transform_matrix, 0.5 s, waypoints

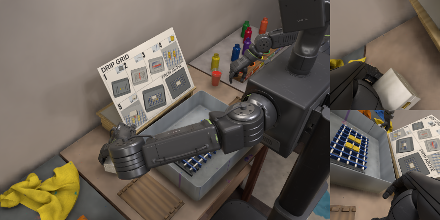R 374 -269 162, 0 0 -100, 50 87 0, 24, tips 13 14 105, 13 65 105, 5 37 62, -8 34 55, -18 33 50. L 501 358 48, -15 -8 -99, -87 -46 17, 50, tips 13 -7 105, 18 -69 105, 3 -70 105, -11 -68 102, -23 -67 92. Base. Camera -168 754 1060, 50 -51 -70, -71 -70 0
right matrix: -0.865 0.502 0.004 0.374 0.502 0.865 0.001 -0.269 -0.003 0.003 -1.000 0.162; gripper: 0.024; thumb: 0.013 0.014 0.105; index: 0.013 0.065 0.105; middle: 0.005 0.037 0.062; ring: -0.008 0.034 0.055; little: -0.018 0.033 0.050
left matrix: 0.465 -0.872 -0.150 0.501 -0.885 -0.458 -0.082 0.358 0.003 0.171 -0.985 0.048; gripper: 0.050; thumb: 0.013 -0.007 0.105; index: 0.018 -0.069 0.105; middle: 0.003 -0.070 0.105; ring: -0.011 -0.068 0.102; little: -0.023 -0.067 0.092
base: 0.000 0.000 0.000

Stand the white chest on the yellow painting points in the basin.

right matrix: -0.865 0.502 0.005 0.374 0.502 0.865 0.001 -0.269 -0.004 0.003 -1.000 0.163; gripper: 0.025; thumb: 0.013 0.013 0.105; middle: 0.005 0.037 0.061; little: -0.017 0.033 0.049
left matrix: 0.317 -0.934 -0.162 0.451 -0.948 -0.312 -0.059 0.267 0.005 0.173 -0.985 0.143; gripper: 0.035; thumb: 0.013 -0.022 0.104; index: 0.017 -0.061 0.104; middle: 0.004 -0.065 0.104; ring: -0.010 -0.066 0.102; little: -0.023 -0.066 0.092
